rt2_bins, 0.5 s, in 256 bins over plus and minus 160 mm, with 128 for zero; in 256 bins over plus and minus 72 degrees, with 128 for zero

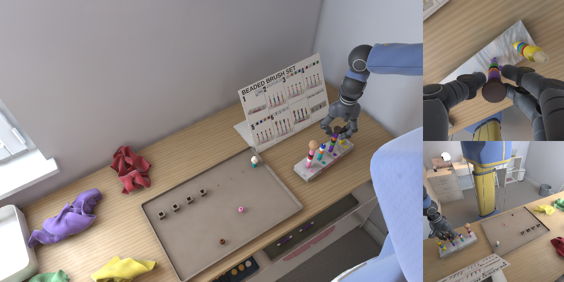R 536 -674 157, 0 1 -100, -69 -72 -1, 20, tips 0 -22 176, 15 20 178, -15 21 178. Base. Camera 133 215 1258, 50 -36 -79, -64 -77 -6

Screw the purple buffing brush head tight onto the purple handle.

0 127 128 129 127 128 187 237 128 131 128 128 126 129 128 124 128 128 128 128
